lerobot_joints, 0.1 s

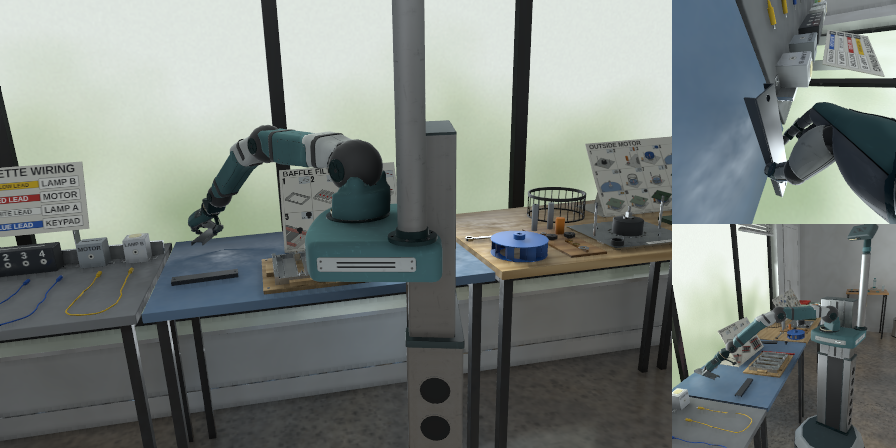R joints 41 79 47 -1 -57, 667 -552 77, 2 -68 -73, 100 2 0, 21, tips 15 21 124, 15 70 126, 7 44 67. Torso joints 767. Base. Camera -77 1069 573, 17 -95 -27, -99 -16 -6
{"j1.pos": 40.9, "j2.pos": 78.8, "j3.pos": 47.4, "j4.pos": -0.7, "j5.pos": -57.0, "grip.pos": 22, "thumb_x.pos": 15.4, "thumb_y.pos": 20.5, "thumb_z.pos": 124.2, "index_x.pos": 15.0, "index_y.pos": 70.1, "index_z.pos": 125.6, "middle_x.pos": 6.6, "middle_y.pos": 43.7, "middle_z.pos": 67.0, "t1.pos": 767.0, "forward.pos": 0.0, "left.pos": 0.0, "turn_left.pos": 0.0}

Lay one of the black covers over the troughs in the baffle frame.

{"j1.pos": 41.0, "j2.pos": 77.3, "j3.pos": 47.4, "j4.pos": 2.2, "j5.pos": -55.5, "grip.pos": 7, "thumb_x.pos": 16.2, "thumb_y.pos": 34.0, "thumb_z.pos": 121.4, "index_x.pos": 16.7, "index_y.pos": 56.2, "index_z.pos": 122.5, "middle_x.pos": 6.6, "middle_y.pos": 43.7, "middle_z.pos": 64.0, "t1.pos": 766.9, "forward.pos": 0.1, "left.pos": 0.0, "turn_left.pos": 0.0}
